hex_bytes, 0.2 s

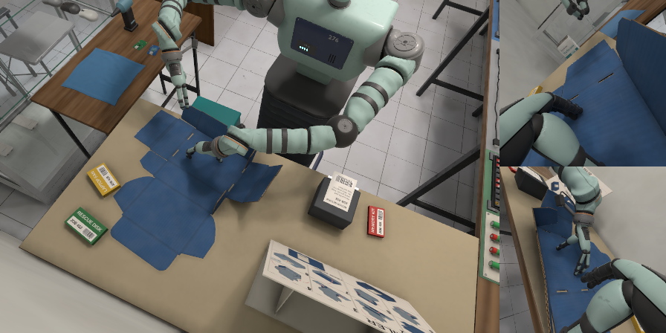R -146 802 674, 11 99 -12, 17 -14 -98, 79, tips 13 -7 104, 18 84 106, 3 85 105. L -69 892 499, -3 100 5, 98 4 -17, 81, tips 13 11 103, 18 -89 104, 4 -90 105. Base. Camera 905, 8 88 47, 100 -9 0

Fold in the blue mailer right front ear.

8008008008008008002C37FF7E67F37DA8247E5801666766800800800800800800000800800800800800800800800800800800800
